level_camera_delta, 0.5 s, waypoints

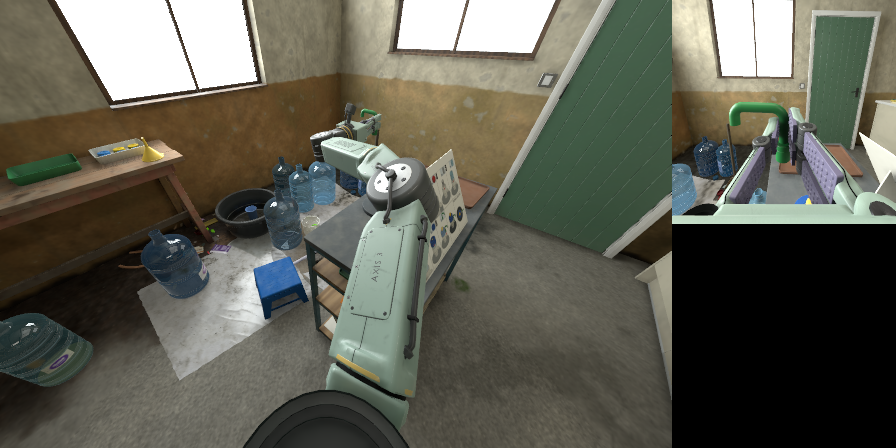R 131 229 816, 67 -7 74, 74 0 -68, 11. Base. Camera 584, 0 65 76, 100 0 0

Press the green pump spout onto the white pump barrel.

R500556516499501499489
